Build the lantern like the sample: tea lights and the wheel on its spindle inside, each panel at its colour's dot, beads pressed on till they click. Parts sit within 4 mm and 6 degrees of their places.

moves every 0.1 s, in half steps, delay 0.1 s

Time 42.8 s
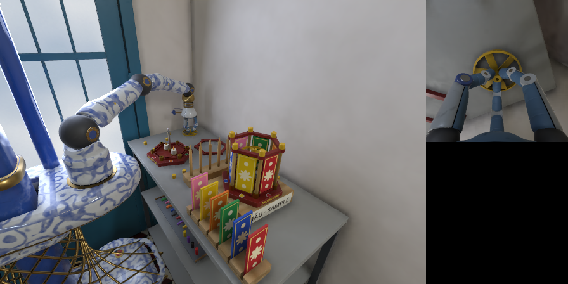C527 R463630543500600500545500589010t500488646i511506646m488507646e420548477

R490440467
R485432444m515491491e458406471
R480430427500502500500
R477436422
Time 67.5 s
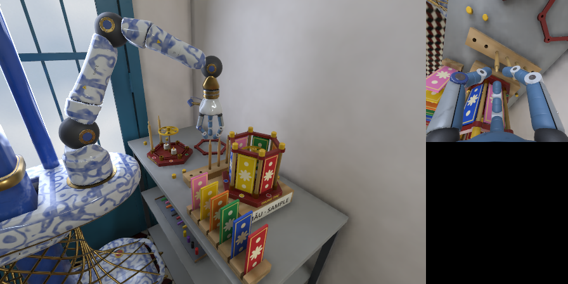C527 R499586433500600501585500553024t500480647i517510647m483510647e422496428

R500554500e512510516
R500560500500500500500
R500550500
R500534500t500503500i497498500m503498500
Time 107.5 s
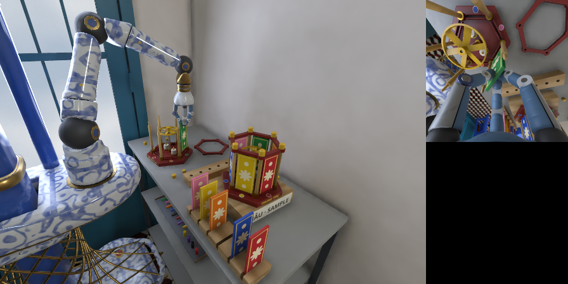C527 R466589470495600502596505471002t500488647i505504645m494504646e401495438

Rt499519489i489483489m512486489
hold
R500502500
R500514500
R500524500500498500500
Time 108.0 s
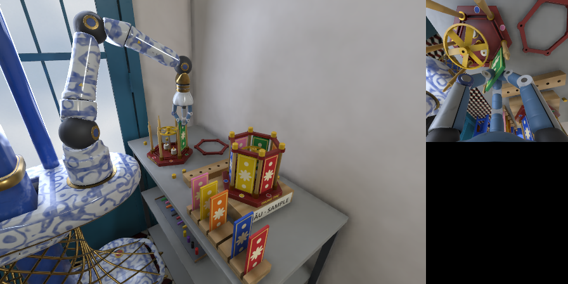C527 R466589470495600502596506471002t500488647i506504645m494504646e401495438

R500528500
R500526500e500510517
R500514500t499519489i490483490m511486490
hold
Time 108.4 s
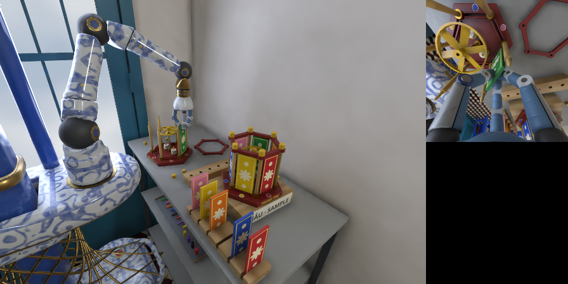C527 R466594470495600502596506472002t500488647i506504645m494504646e402497441

hold
R500502500500496500500t499518490i492485492m509487492
R498504501500492500500t499516492i494487494m507489494
R500506500t499514493i496489495m506491495
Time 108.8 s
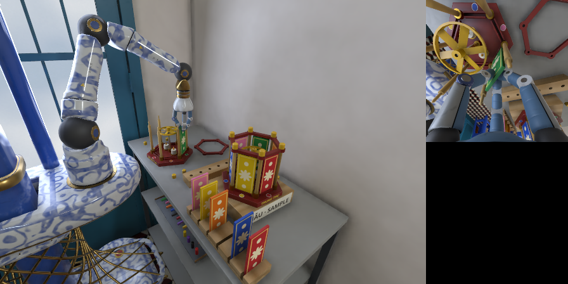C527 R466595470495600502596505472002t500488647i506504646m494504646e402497441

R500506500t499513493i497491496m505492495
Rt499512494i498492497m504493496
Rt499511494
Rt499510495i498493498m504494497
Rt499510495m503494497
Rt500507497i499495499m502496498
Rt500503499i500498499m501498499
R500504500t500499500i501500500m499500500
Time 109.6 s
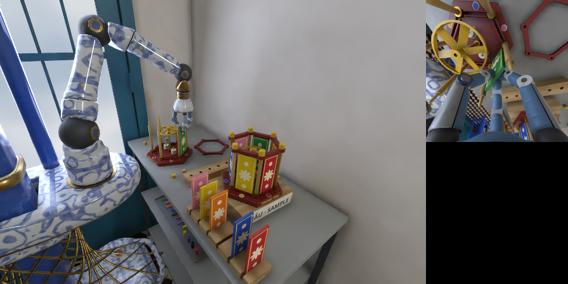C527 R466596470495600502597505475003t500487647i506505646m493504646e402497441

R500506500t500499500i501500500m499500500
Rt500499500i502501500m498501500
R500504500t500498500i502501500m498501500
Rt500495499i507503500m493504500
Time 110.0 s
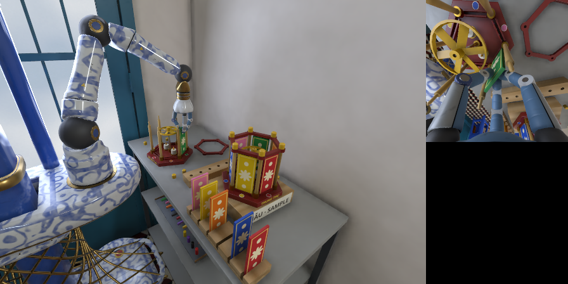C527 R466597470495600502597505475007t500485648i507506646m491505647e402497442

R500496500t500491499i511505500m490506500
R500488500t500494499
R500484500t500498500i506503501m495503500
R500484500t500501500
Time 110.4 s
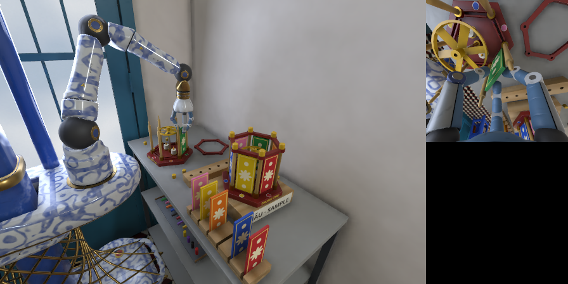C527 R466596470495600502597505475026t500477647i517510646m482511647e402497441

R500482500
R500478500
R502466496
R503452488t500501500i499499500
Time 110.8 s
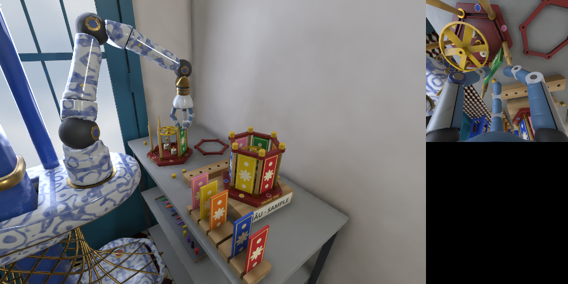C527 R466591470495600502597505475028t500478647i519511647m481511647e401496439

R513446460500504500500t500504498i495497498m504497498
R526448431499510498500t500501500i499499500m501499500
R534460412497514500500
R535474404498514501500i502501501e509488466
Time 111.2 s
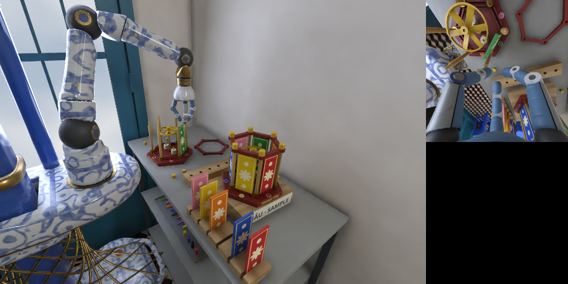C527 R469581462496600502596505472022t500480646i516509646m483510646e401492430

R536484401500514500500e511490472
R536488398499514498500
R536492398496514498500
R537494400497514500500
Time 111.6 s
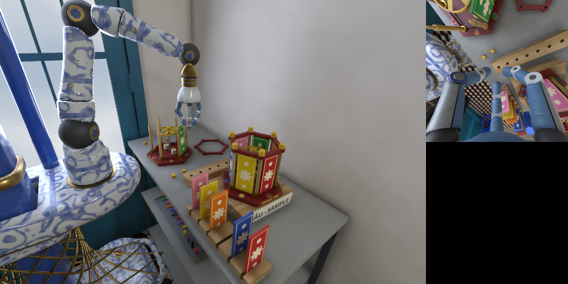C527 R478576437496600503592505460025t500479647i518510647m482510646e404489422

R538496401497514500500
R538500401497514500500
R537502400499514498500
R537502400498514497500
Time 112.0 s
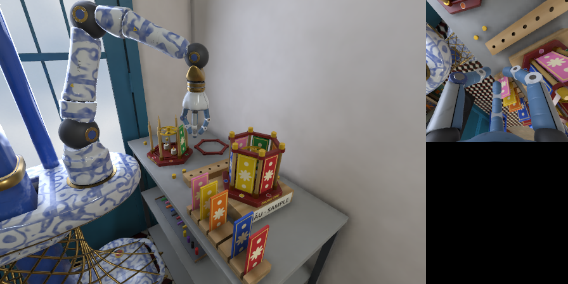C527 R485576418496600502588504452025t500479647i518510647m482510646e410490422

R538502401496512498500
R541504402497512500500e563524508
R542506403499514498500e570528500
R542508403499514498500e572530489
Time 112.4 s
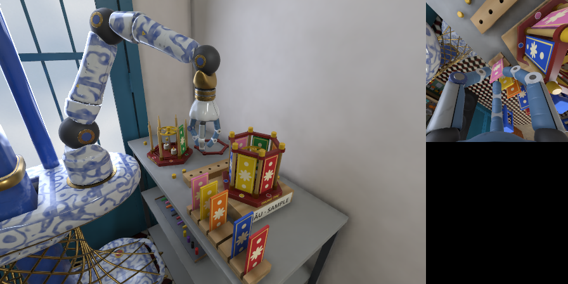C527 R495577392497600501581503442025t500479647i518510647m482510646e422494423

R542510403499514498500e573532478
R544512402498514497500e572536469
R545512404498514497500e571540462
R546514405498514497500e570542453
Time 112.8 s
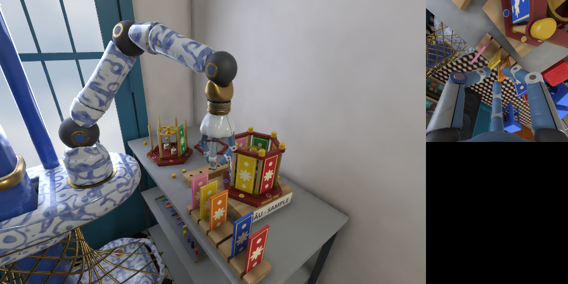C527 R505579371498600501575502434025t500479647i518510647m482510646e439502418

R549516406500514497500e568546444
R549518408500514497500e563552438
R553522410498512497500
R555524414498512497500
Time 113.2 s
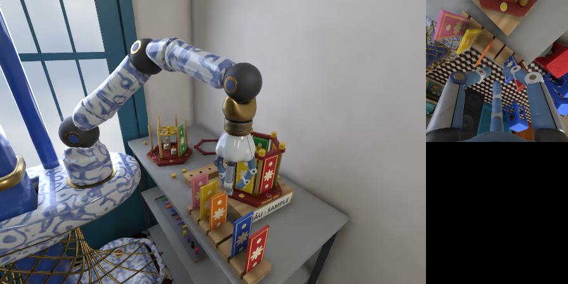C527 R514582352499600502568502427025t500479647i518510647m482510646e455513405

R555526416498512497500
R552528423498512497500
R542524446499510496500
R529516466
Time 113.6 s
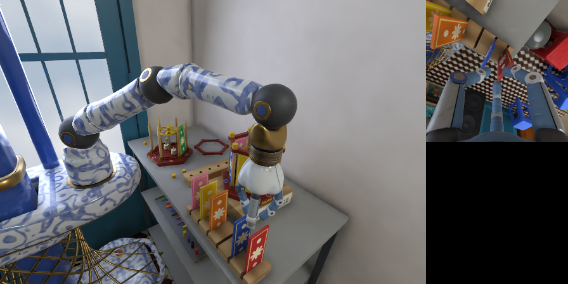C527 R527589332499600501561501420025t500479647i518510647m482510646e465528386

R516506485
R506502495499502498500
R501500502
hold
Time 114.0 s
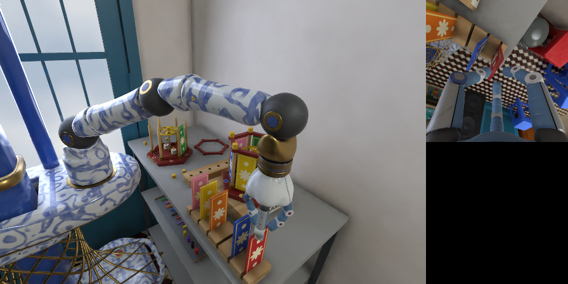C527 R530591329500600501559500419025t500479647i518510647m482510646e466534378

R501500502
R501514502
R498530501500502500500
R498534501
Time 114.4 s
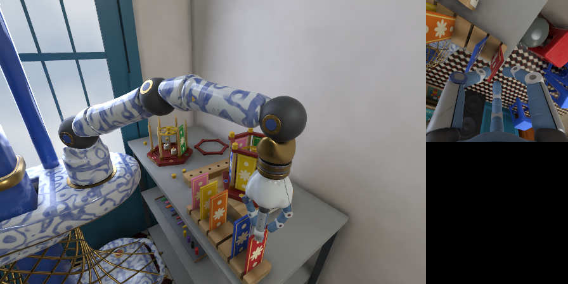C527 R530593329501600500559500419025t500479647i518510647m482510646e466534379

R500528500t500503500i497499500m502499500
R502516499t500505500i495497500m504498500
R500506500t500506500m504498500
Rt500506500i495497500m504498500
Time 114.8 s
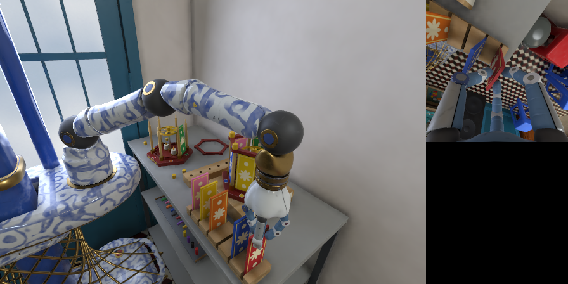C527 R530598329500600500558500419019t500483647i515509647m485509647e467535381

Rt500505500i495497500m504497500
Rt500506500i495497500m504497500
Rt500501500i499499500m505497500
R500496500t500500499m505497499
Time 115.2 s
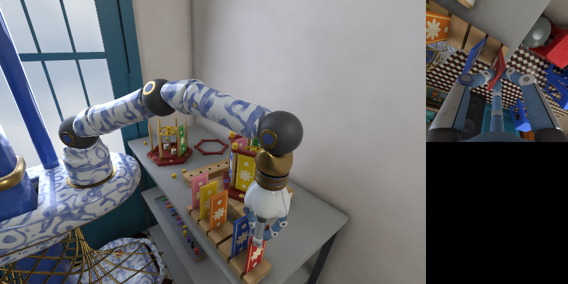C527 R530598329501600500558500419010t500488648i510507648m488507647e467535381

R500480500m506496499
R500456500m503497499
R500428500t500509496i491494495m506496496
R498408501t500515493i484490490m513492491
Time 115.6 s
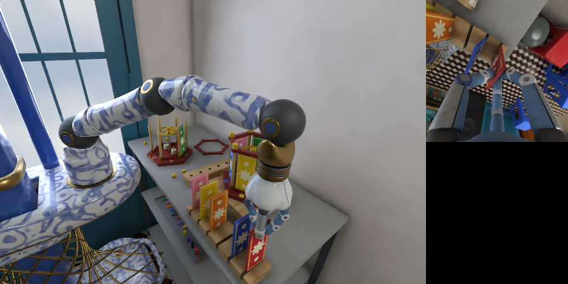C527 R530594329501600500558500419008t500486647i510506647m492505647e467534380

R494400505t500519490i480488486m517488486
R488396511500498500500i484488488m516488487
R478398524500494500500m515488488
R468406537500490500500
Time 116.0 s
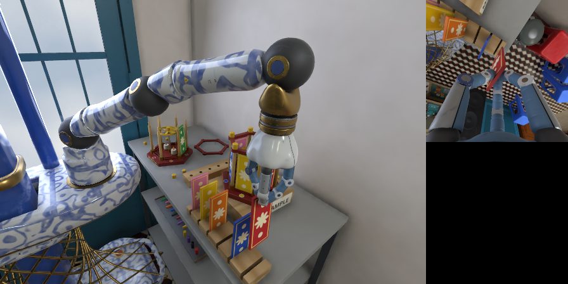C527 R529569331501600500559499420002t500489647i506505645m495505645e463532372

R458416551500486500500e478432567
R450426560501482502500e469426586
R443440568501480502500
R437452572500478503500i486487489m514487489
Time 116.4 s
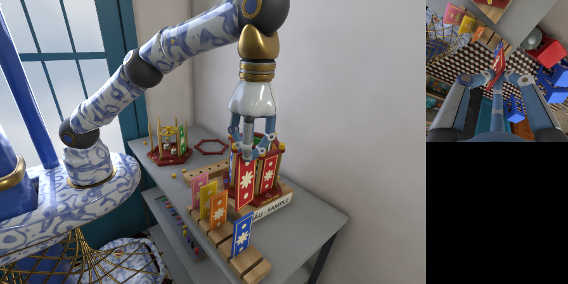C527 R519551342501600500569499427002t500488647i506505645m495505645e457518385

R434464579500476503500
R433472580500476503500
R428480581500476503500
R428488581500474503500
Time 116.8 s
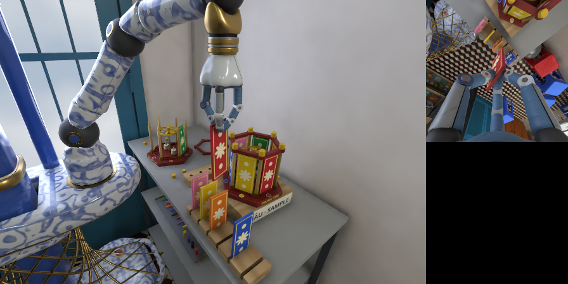C527 R506544357501600500579499439002t500488647i506505645m495505645e442501403

R428494581500474503500m513486488e392452529
R428498581500474503500
R430502580500474503500
R430508577500474503500i483489488m517489488
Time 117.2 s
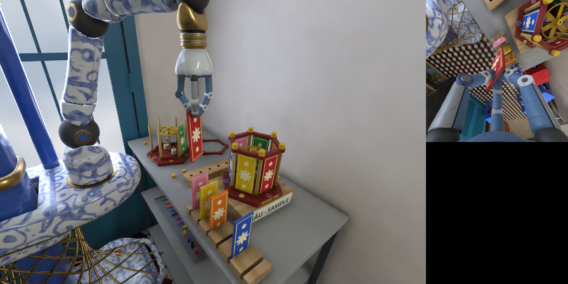C527 R488543378500600500591499458002t500488647i506505645m495505645e416489409

R432514579500474503500
R433516580500474503500
R434516582498474501500
R432518583501474502500
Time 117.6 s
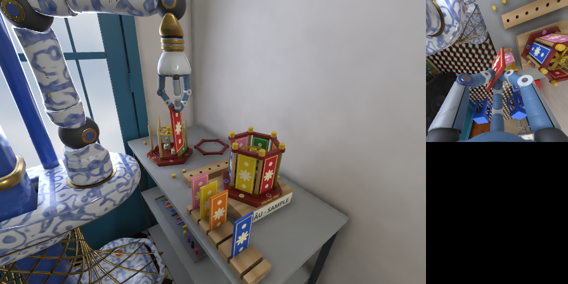C527 R475546393499600499597500475002t500489647i506505645m495505645e394487387

R432522583501474502500
R435524584501472502500
R438528584502472503500e492508476
R435530584502472503500e501506482
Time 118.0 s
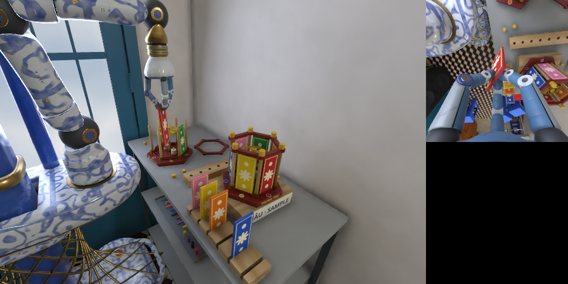C527 R458551413499600498600501498002t500489647i506505645m495505645e387489377

R438534584501472502500e505502494
R441536584501470502500e511498504
R442540586502470503500e515496514
R444544585502470503500e518492524
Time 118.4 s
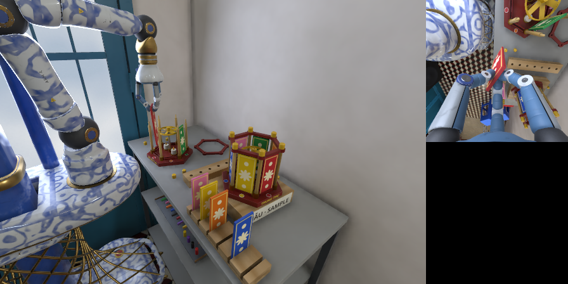C527 R444559431499600497598502520002t500489647i506505645m495505645e388490375

R448548584502468503500e522490536
R454552585502466503500
R461558584502466503500
R471564582502464503500
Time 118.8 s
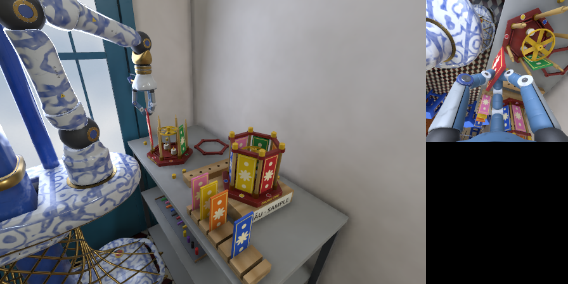C527 R434569447498600497591503540002t500489647i506505645m495505645e392488382

R492570569502464503500
R511570554502466503500
R521556534501474502500
R523538518503484500500
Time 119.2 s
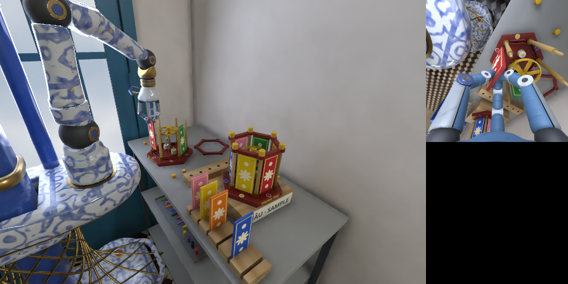C527 R432583462496600496578505563002t500489647i506505645m495505645e396486401

R516518505
hold
R501500502
hold
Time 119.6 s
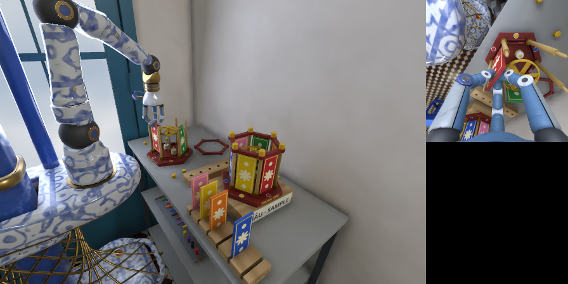C527 R435588464496600497573505568002t500489647i506505645m495505645e398486406

R500500500
R496504498498500501500
R492510499
R494518499497502500500
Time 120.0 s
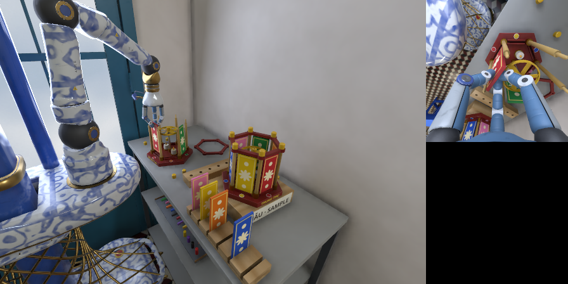C527 R435589464496600497573505568002t500489647i506505645m495505645e398486407

R499522498
R500524500500500500500
R500520500
R500512500
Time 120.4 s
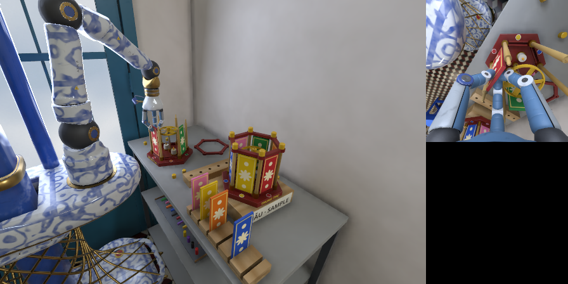C527 R434594464496600495574506568002t500489647i506505645m495505645e398486410

hold
R500500500
hold
Rt500515492i485490489m515489489
R500502500500496500500t500513494i488491492m512491492
R500504500500492500500t500511494i490492493m510492493
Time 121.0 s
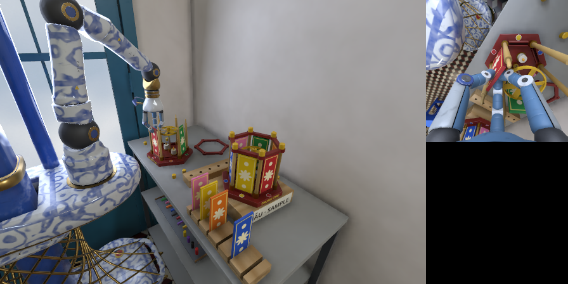C527 R434595464496600496573506568002t500489647i506505645m495505645e398487411

R500504500500494500500t500510495i492493494m508493494
R500504500t500509496i493494495m507494495
Rt500508496i493494496m506495496
Ri494495496
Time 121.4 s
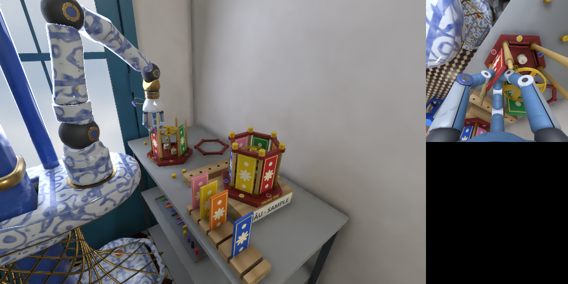C527 R434596464496600495571506570003t500488647i506505645m494505646e399487411

Rm506495496
Rt500507496i495495496m505495496
Rt500505497i496496497m504496497
R500502500t500502499i499499499m501499499
R500504500t500500501i501500500m499500500
Rt500499500i501501500m499501500
R500504500t500498500i502501500m499501500
Rt500498499i502501500m498501500
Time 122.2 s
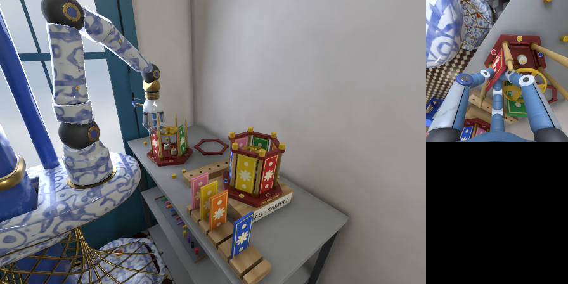C527 R434597464496600495571506570006t500486648i507506646m493506646e399487412

R499502498t500495499i506503500m494503500
R499496498t500492500i510504501m490504501
R500488500t500494500m491504501
R500484500
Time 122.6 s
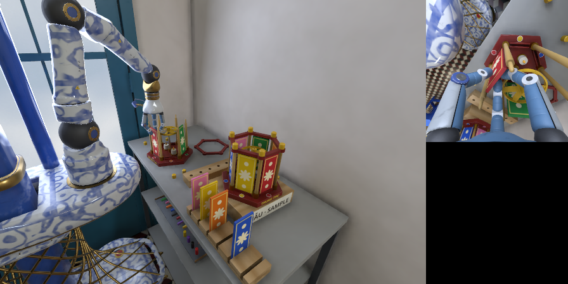C527 R434597463496600495571506570014t500482646i511508646m489508646e399487411

R500484500m497501500
R500482500
R500480500i501500500
R502466499
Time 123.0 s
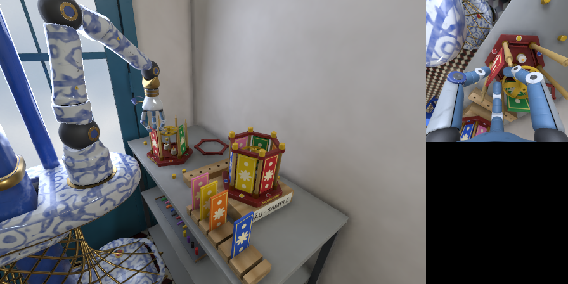C527 R434593464496600495571506570027t500478647i518511647m482511646e398486409

R505450494500502500500i500499500
R519440478500514500500t500504498i495497498m504497498
R536438461499526498500t500502500i499499500m501499500
R546452445499534498500t500503499i497498499m503498499
